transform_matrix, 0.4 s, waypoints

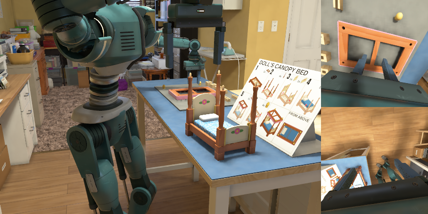R 455 -346 361, 0 0 -100, -72 -70 0, 110. L 176 609 88, 0 0 -100, -79 -62 0, 44. Base. Camera 643 -988 462, -37 88 -30, 92 39 -1
right matrix: 0.696 -0.718 0.000 0.455 -0.718 -0.696 0.000 -0.346 0.000 0.000 -1.000 0.361; gripper: 0.110
left matrix: 0.615 -0.788 -0.001 0.176 -0.788 -0.615 0.000 0.609 -0.001 0.001 -1.000 0.088; gripper: 0.044
base: 0.000 0.000 0.000

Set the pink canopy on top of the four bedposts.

right matrix: 0.696 -0.718 0.000 0.456 -0.718 -0.696 0.001 -0.346 0.000 0.000 -1.000 0.361
left matrix: 0.615 -0.788 -0.008 0.175 -0.788 -0.615 0.005 0.610 -0.009 0.003 -1.000 0.030
